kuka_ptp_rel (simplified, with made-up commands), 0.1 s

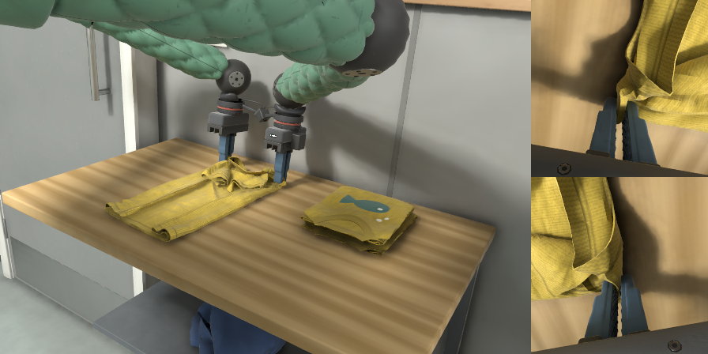R joints 80 20 -105 64 94 -75 -47, 925 -85 845, -13 0 -99, 99 1 -13, 6. L joints 86 18 -115 62 104 -69 -48, 934 90 846, -12 0 -99, -99 0 12, 8. Torso joints 782. Base. Camera -13 -658 1283, 78 51 -37, 56 -82 5

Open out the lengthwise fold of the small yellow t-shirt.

R: PTP_REL {A1 0.08, A2 0.18, A3 -0.09, A4 0.46, A5 -0.51, A6 0.50, A7 0.43}
R: GRIP(25.8)
L: PTP_REL {A1 0.11, A2 0.14, A3 -0.03, A4 0.35, A5 -0.33, A6 0.39, A7 0.30}
L: GRIP(26.0)
